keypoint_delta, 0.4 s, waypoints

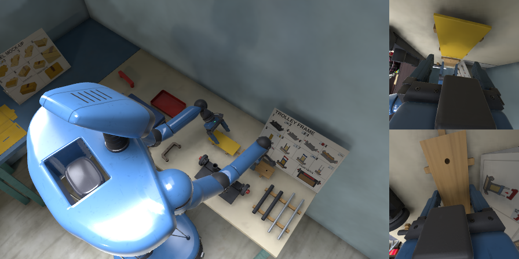R 329 1567 731, 0 100 0, 62 0 78, 71. L 142 1525 883, 55 71 -44, 63 0 78, 94. Base. Camera 1593, -1 85 52, 100 1 0

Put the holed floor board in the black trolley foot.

R499486500506501508494500492 L500500500 B500500500
